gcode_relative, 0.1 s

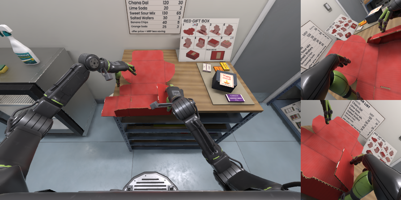R 498 -97 935, 32 3 -95, 95 -2 32, 96, tips 16 -9 123, 23 99 126, 6 106 125, -10 40 66, -22 39 60. L 612 131 978, 17 -13 -98, -62 75 -21, 96, tips 15 12 123, 21 -104 125, 4 -106 125, -13 -107 121, -28 -104 102. Base. Head 0 52. Camera 99 0 1437, 62 0 -79, -1 -100 0

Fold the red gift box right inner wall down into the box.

T1 G91 G1 X0.0 Y0.0 Z0.0 A0.0 B0.0 C0.0 S92.4
T2 G91 G1 X9.2 Y6.5 Z2.3 A-1.0 B-0.4 C4.3 S95.5
